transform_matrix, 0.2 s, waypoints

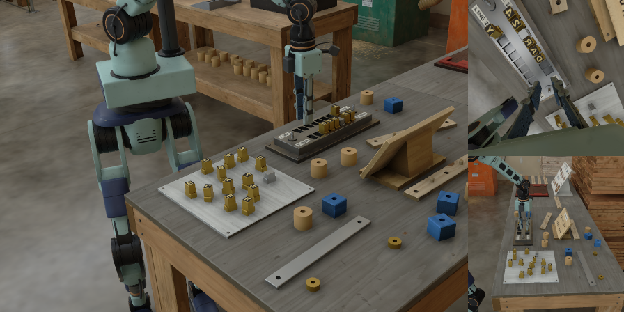R 390 386 93, 1 1 -100, 100 6 1, 27. Base. Camera 1637 -174 704, -85 24 -47, 31 95 -7
matrix: -0.057 0.998 0.008 0.390 0.998 0.057 0.007 0.386 0.007 0.009 -1.000 0.093; gripper: 0.027
base: 0.000 0.000 0.000

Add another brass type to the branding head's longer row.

matrix: 0.268 0.963 0.003 0.393 0.963 -0.268 0.003 0.341 0.004 0.002 -1.000 0.093
